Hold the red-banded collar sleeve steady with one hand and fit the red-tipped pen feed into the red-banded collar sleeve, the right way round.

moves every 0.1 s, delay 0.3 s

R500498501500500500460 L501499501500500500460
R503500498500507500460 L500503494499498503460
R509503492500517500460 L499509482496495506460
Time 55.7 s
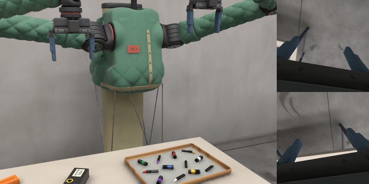C513 R444526464500600500591500541110e331491517 L557505496500600500591500541110e653469576

R516508484500530500460 L499516468494492511460
R522511476500542500460e522485478 L498521459493490514460
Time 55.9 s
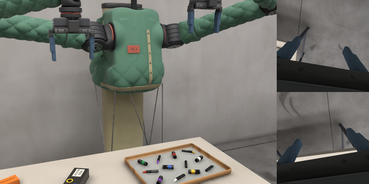C513 R444526464500600500591500541110e331491517 L557505496500600500591500542093e653469576

R524513473500549500460e526483476 L498524454493489516473
R525513472499552500475e528484475 L497523454493488517500
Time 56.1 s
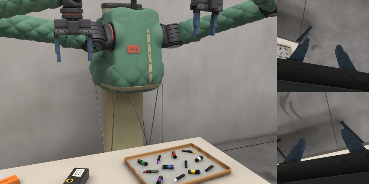C513 R446527462500600500597500526075e332490515 L556507491494600497589506546053e654472575

R524514472499553500500e529486475 L497522454494489517500
R524513472499553500500e530488475 L497521455494489517500
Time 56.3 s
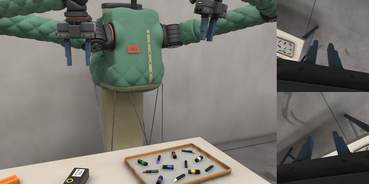C513 R451530456500600501600500492037e336488511 L556512481484598491584518552016e655478573

R525513472499553500500e532490474 L496522454495489518500
R526513471499553500500e534489474 L497522453495489518500
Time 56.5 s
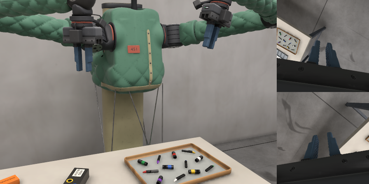C513 R456534450500600501589501455022e342484506 L555518471473595486576530558016e655484571

R526513470499554500500e535489475 L497522452495490519500
R525514471499554500500e536491476 L498521454496490519500
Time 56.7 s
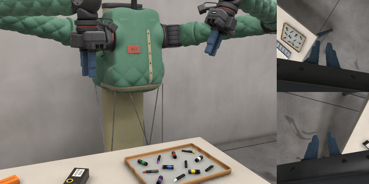C513 R461537444500600501566501425022e347481502 L555522462463591480567541562016e655491569

R525514472499553500500e537491477 L498521454497490519500
R526513471499554500500e538493477 L497521453497491520500
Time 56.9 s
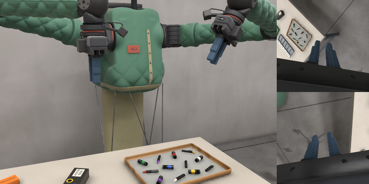C513 R467540437499600501533501406022e353479497 L554527451453585475556551565016e654499566

R525513471499553500500e540495477 L498520454498491520500
R525513472499552500500e540497478 L498520455498492520500
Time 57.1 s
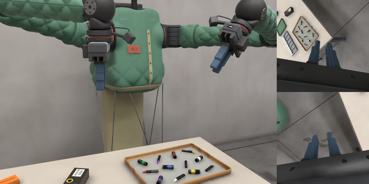C513 R472544430499600501494501400022e360477493 L554532441444577469544559568016e653507564

R526513472499553499500e542496479 L498519456498493519500
R525514472499553500500 L498518459499494518500
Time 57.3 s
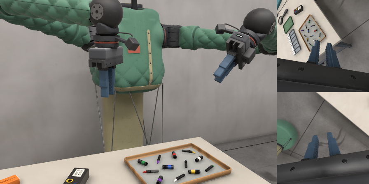C513 R477547424499600501456500410022e367475488 L553537431436568465531565569016e650515561

R525513472499552500500 L499514467500495515500
R525513472499553500500e547502480 L499510476500496512500
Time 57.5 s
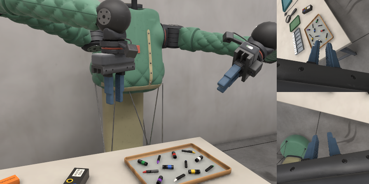C513 R483550418500600501425500434022e374474485 L553541421429558461518569570016e647524557

R525513471499554500500e549502481 L500505486499497507500
R526512471499554500500e549506482 L500500495
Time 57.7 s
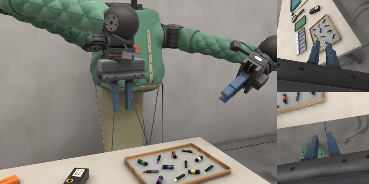C513 R488554411500600501406500466022e382472481 L552546413424549458506570571016e642533554

R525513472499553500500e544521481 L500498500499499501500
R525514472499553500500e546524481
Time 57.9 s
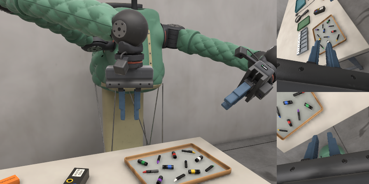C513 R493557405500600501400500505022e390472478 L552548408421544456499570571016e638538552

R524514472500552500500 L500499501500500500500
R525513472499552500500
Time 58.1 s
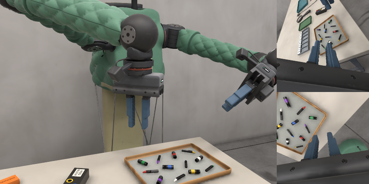C513 R499560398500600501410500543022e398472475 L552548407421543455498571571016e637540551

R521511477499544500500
R516508483499534500500
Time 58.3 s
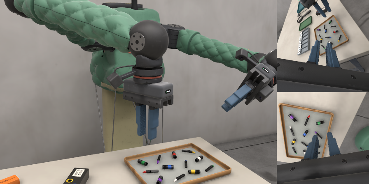C513 R504563392500600501433499574022e406476472 L552548407421542455498571571016e636540551

R509503490499521500500
hold
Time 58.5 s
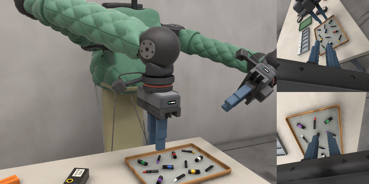C513 R509567386500600501464499593022e415477469 L552548407421542455498571571016e636540551

R500498500
hold
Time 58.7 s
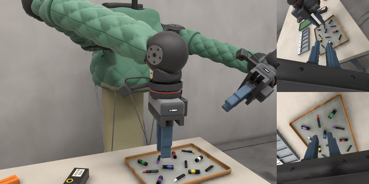C513 R512569382500600500485500599022e421479468 L552548407421542455498571571016e637540551

R500498501500500500500
hold
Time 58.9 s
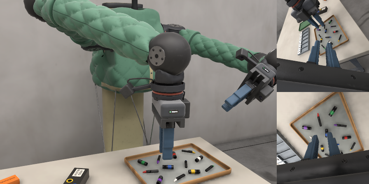C513 R512569382500600500489500599022e423479468 L552548407421542455498571571016e637540551

L500498502
L500496503
R500498502
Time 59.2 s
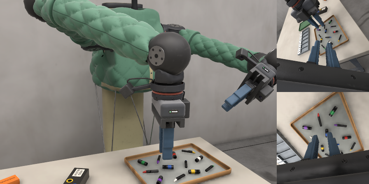C513 R512569382500600500489500599022e423479468 L552548407421542455498571571016e637540551

hold
R501498501
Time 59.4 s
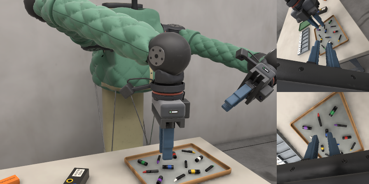C513 R512569382500600500489500599022e423479468 L552548407421542455498571571016e637540551

hold
R499499501500500500492
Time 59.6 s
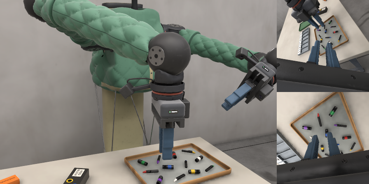C513 R512569382500600500489500599022e423479468 L552547407421542455498571571016e637540551

R493504500
R489510499
